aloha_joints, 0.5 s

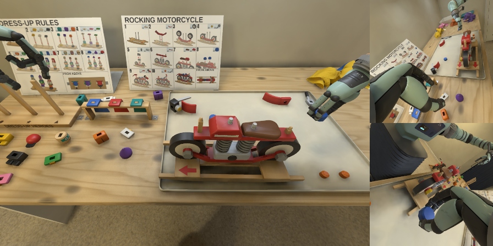R joints 130 84 -123 76 -57 103 44, 532 -364 156, 0 1 -100, -28 96 1, 24, tips 13 20 104, 20 56 105, 5 57 105. L joints 103 99 -62 96 164 -92 15, 500 292 287, -25 -24 -94, -71 71 0, 22, tips 13 -15 104, 12 -63 105, 6 -36 62. Torso joints 115. Base. Head 0 31. Camera 245 -4 450, 66 1 -75, 0 -100 0
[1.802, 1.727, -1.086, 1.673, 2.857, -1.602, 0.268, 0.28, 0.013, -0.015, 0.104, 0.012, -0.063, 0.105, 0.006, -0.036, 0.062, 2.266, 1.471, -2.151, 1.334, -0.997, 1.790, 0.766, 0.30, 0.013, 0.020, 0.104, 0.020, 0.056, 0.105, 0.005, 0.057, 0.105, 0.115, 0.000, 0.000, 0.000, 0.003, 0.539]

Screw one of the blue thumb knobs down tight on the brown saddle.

[1.798, 1.731, -1.087, 1.670, 2.861, -1.603, 0.262, 0.28, 0.013, -0.015, 0.104, 0.013, -0.064, 0.105, 0.006, -0.036, 0.062, 2.270, 1.470, -2.149, 1.339, -0.997, 1.787, 0.772, 0.11, 0.014, 0.032, 0.101, 0.019, 0.051, 0.104, 0.005, 0.050, 0.103, 0.115, 0.000, 0.000, 0.000, 0.003, 0.539]
